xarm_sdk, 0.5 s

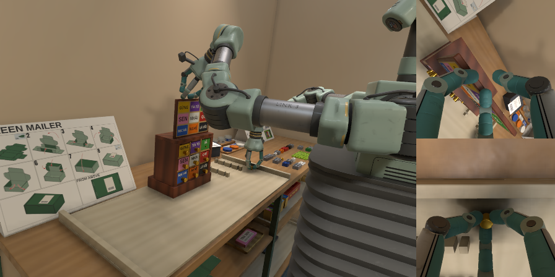R 502 -421 30, 0 0 -100, -78 63 0, 11, tips 0 -13 146, 13 7 146, -12 7 146. L 651 -1 386, 64 -10 -76, 75 -11 65, 22, tips 0 19 147, 17 -9 147, -17 -10 147. Base. Camera 161 772 456, 43 -87 -24, -88 -47 9
right.set_servo_cartesian([501.9, -421.3, 30.4, -179.9, 0.0, -128.8])
right.set_gripper_position(66)
right.move_thumb(0.0, -12.7, 145.5)
right.move_index(12.5, 7.1, 145.7)
right.move_middle(-11.7, 6.6, 145.6)
left.set_servo_cartesian([651.0, -1.3, 386.5, 139.3, -0.1, 81.5])
left.set_gripper_position(132)
left.move_thumb(0.0, 18.9, 146.9)
left.move_index(16.6, -9.5, 146.7)
left.move_middle(-16.5, -9.6, 146.6)
base.move(0.0, 0.0, 0.0)

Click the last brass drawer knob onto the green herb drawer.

right.set_servo_cartesian([512.0, -376.1, 80.0, -161.6, 17.0, -113.0])
right.set_gripper_position(0)
right.move_thumb(0.0, -1.9, 139.7)
right.move_index(-2.5, -1.4, 136.7)
right.move_middle(2.3, -1.4, 137.5)
left.set_servo_cartesian([652.5, -1.7, 377.5, 139.9, -0.1, 81.5])
left.set_gripper_position(221)
left.move_thumb(0.0, 18.7, 146.9)
left.move_index(20.7, -19.6, 149.6)
left.move_middle(-23.4, -20.8, 150.5)
base.move(-0.1, 0.0, 0.0)
